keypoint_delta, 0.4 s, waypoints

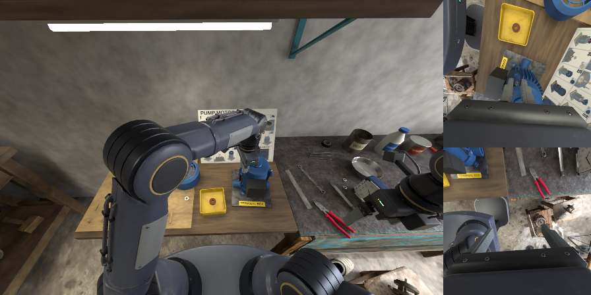R 372 403 133, 0 100 0, 100 0 3, 104. L 88 501 364, 0 100 0, -23 0 97, 16. Base. Camera 1575, 0 73 69, 100 0 0

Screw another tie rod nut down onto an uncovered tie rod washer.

R500500500 L500500500504499485497499516 B500500500
